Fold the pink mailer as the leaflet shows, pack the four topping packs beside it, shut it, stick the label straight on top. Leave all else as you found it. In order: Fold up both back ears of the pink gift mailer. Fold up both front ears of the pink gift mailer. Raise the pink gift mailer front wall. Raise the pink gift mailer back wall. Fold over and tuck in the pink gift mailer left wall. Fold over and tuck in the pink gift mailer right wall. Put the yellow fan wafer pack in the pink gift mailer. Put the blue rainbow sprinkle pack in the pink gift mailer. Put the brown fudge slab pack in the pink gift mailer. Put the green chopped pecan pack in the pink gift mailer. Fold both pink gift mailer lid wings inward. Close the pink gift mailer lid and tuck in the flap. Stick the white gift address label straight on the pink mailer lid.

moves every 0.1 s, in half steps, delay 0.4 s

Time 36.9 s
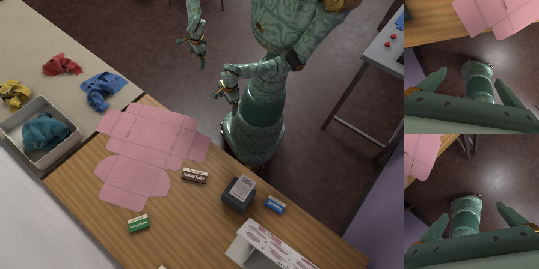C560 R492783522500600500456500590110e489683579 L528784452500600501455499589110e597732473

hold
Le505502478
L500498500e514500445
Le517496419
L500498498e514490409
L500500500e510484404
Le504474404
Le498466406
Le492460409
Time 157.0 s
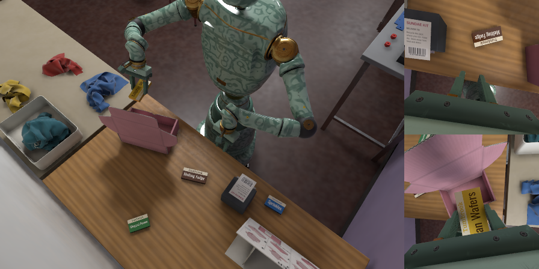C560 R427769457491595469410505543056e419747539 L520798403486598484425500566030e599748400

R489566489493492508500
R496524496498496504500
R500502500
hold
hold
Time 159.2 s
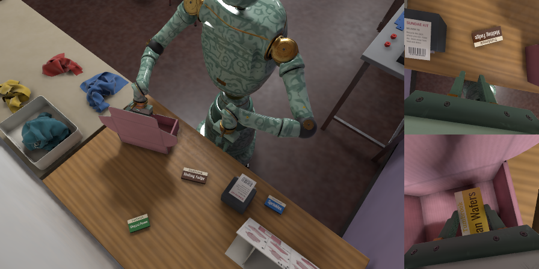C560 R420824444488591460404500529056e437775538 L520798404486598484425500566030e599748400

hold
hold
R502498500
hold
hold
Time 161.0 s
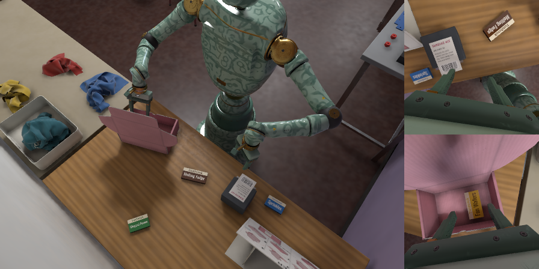C560 R422801450488590459404500529072e431769543 L542796385482598493462500592074e622738406

L566524444498540496500
L566528446498540496500
L566532446500540498500
L566536446500540498500
L566538446498538498500
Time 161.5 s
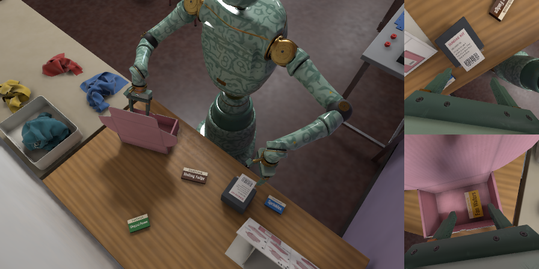C560 R422801451488591460404500528072e430769543 L559799370482598499496500600089e629734410

L566540446498538498500
L566540444498540498500
L561538448498538498500
L538524468498524498500
L515508489
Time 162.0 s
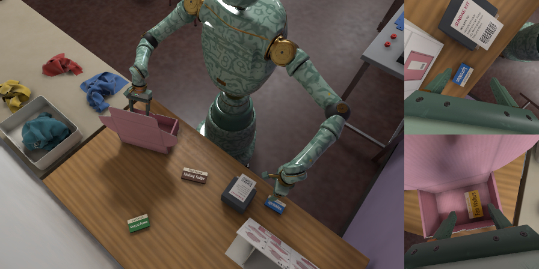C560 R422801451488591460404500528072e430769543 L576807356484599505531500595089e628736409

hold
hold
L500500500
hold
L494512504
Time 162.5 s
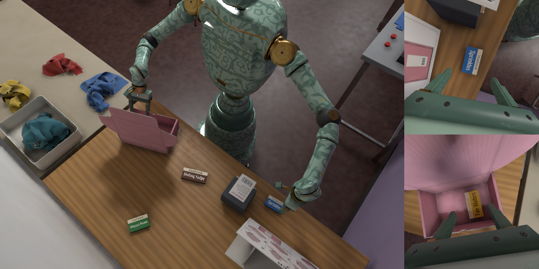C560 R422801450488591460404500528072e430769543 L588815346486599509553500585089e621742407

L486532507500498500500
L477550511
L475556512500498500500
L479552511
L486544507
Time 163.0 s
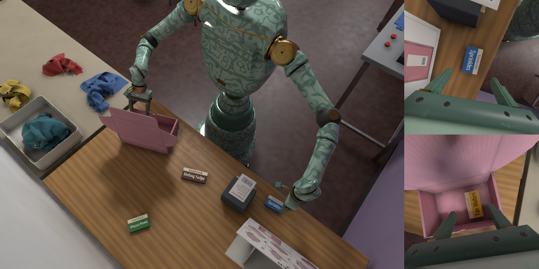C560 R422801451488591460404500528072e430769543 L588815346486599508553500585089e621743407

L492534503
L496528502
L500524502
L502522502
L500518500
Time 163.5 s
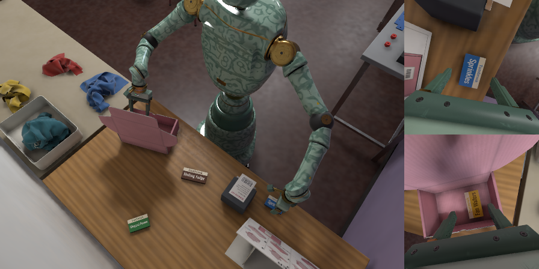C560 R422801451488591460404500528072e430769543 L582829349486599508552500585089e617749407

hold
L500500500
hold
L502498502500498500460
L500498500500498500460
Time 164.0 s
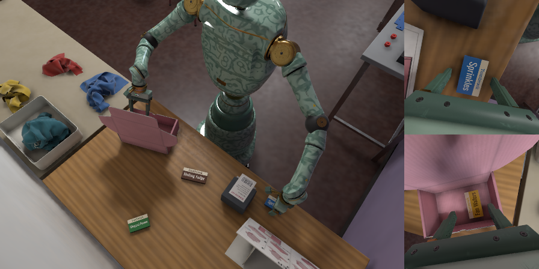C560 R422801451488591460404500528072e430769543 L582835349486599508552500585089e613753407

L500500500500500500460
L500500500500500500479
hold
hold
hold
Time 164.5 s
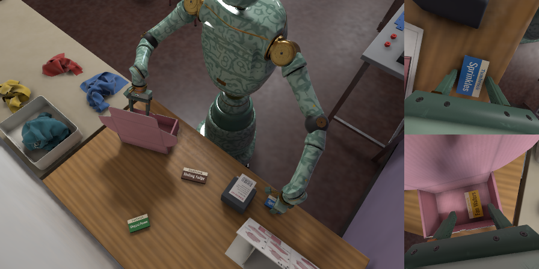C560 R422801451488591460404500528072e430769543 L582835349486599508551500586052e614753407

hold
hold
hold
L498500500
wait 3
L502470500
L504440498
L514416493
L518406493500496500500
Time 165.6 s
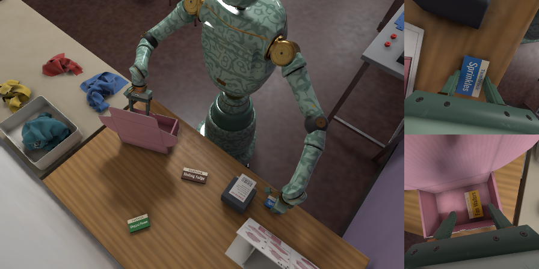C560 R422801451488591460404500528072e430769543 L582835349486599508551500586052e613753407

L502400506500486502500
L476402527502474502500
L453410545502466502500
L440418554502462502500
L434422556502462502500
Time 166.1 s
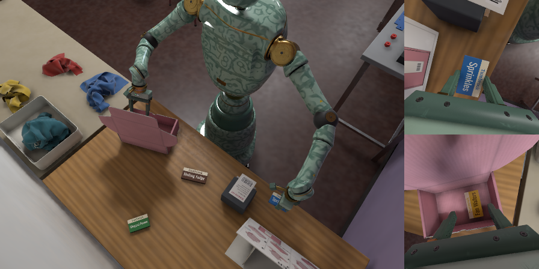C560 R422801451488591460404500528072e430769543 L584818348486599507549501587052e620745407

L432422556502460502500
L432422558500460502500
L432424558500460504500
L434424558502460504500
L434424556502460504500
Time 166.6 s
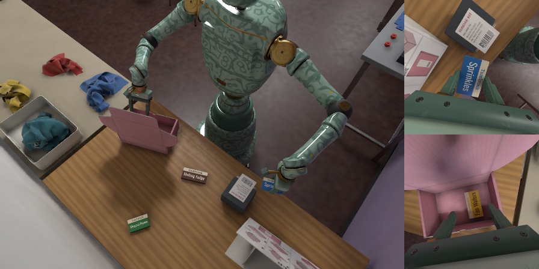C560 R422801451488591460404500529072e430769543 L571796359484599502520501598051e629734410

L434424556502462502500e473492480
L432424558500462502500
L432422558500460502500
L432422558502460502500
L434424556502460502500
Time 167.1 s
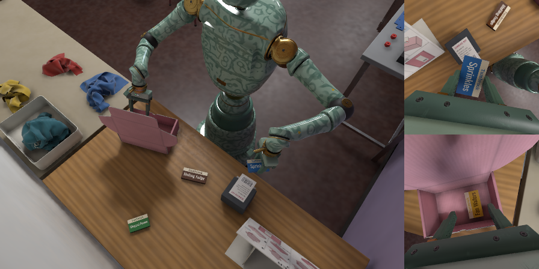C560 R422801451488591460404500529072e430769543 L554777374482598496484501599051e629730409

L434424556500462504500
L434424558500462504500
L434422558500460502500
L434424556500460502500
L439428552502464502500
